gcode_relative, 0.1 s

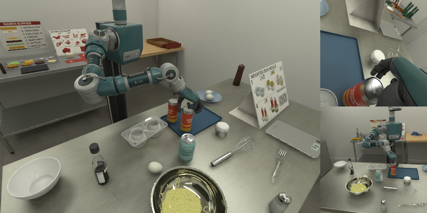R 588 -66 129, 0 0 -100, 77 63 0, 68, tips 15 5 124, 24 88 125, 6 88 125, -10 40 66, -22 39 60. Base. Camera 887 -652 568, -52 65 -55, 77 64 3

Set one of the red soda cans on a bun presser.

G91 G1 X0.2 Y-0.4 Z-1.8 A0.0 B0.0 C0.0 S49.9
M100 (thumb) 0.0 4.7 0.0
M100 (index) 0.0 -4.8 0.0
M100 (middle) 0.0 -4.8 0.0
